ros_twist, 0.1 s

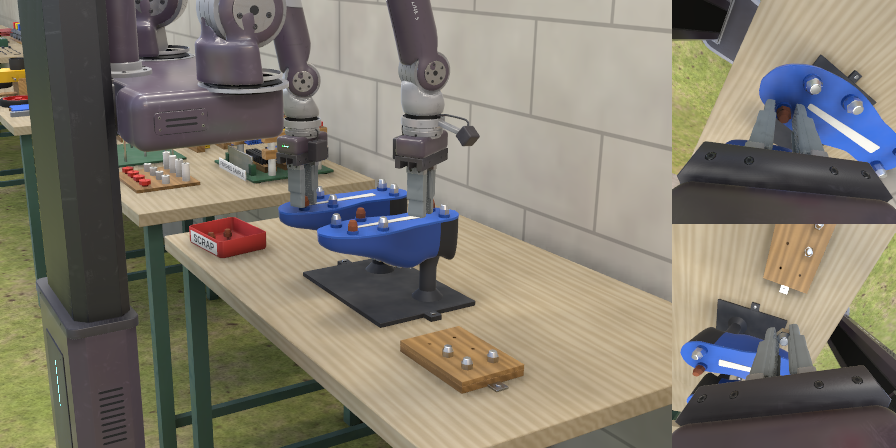R 358 -210 234, 0 0 -100, -87 -49 0, 16. L 285 70 191, -1 -2 -100, 91 41 -1, 25. Base. Camera -439 -1363 641, 46 84 -30, 87 -49 -1

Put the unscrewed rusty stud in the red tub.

right_twist: {linear: {x: 0.000, y: 0.000, z: 0.000}, angular: {x: 0.00, y: 0.00, z: 0.00}}
right_gripper: {position: 0.012}
left_twist: {linear: {x: -0.001, y: -0.001, z: 0.000}, angular: {x: 0.05, y: -0.10, z: -2.07}}
left_gripper: {position: 0.025}
cmd_vel: {linear: {x: 0.000, y: 0.000}, angular: {z: 0.00}}
